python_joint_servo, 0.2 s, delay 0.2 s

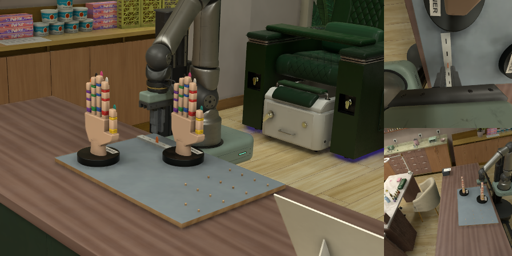R joints 105 -3 35 128 2 55 -71, 161 -312 68, 0 0 -100, -1 -100 0, 13. Torso joints 318. Base. Camera 1578 -1544 670, -68 67 -30, 69 72 3
arm.servo_j([1.826, -0.059, 0.606, 2.238, 0.041, 0.953, -1.239])
arm.gripper.move(0.013)
torso.move(0.318)
base.move(0.000, 0.000, 0.000)

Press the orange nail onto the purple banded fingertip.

arm.servo_j([1.816, -0.020, 0.608, 2.274, 0.014, 0.883, -1.172])
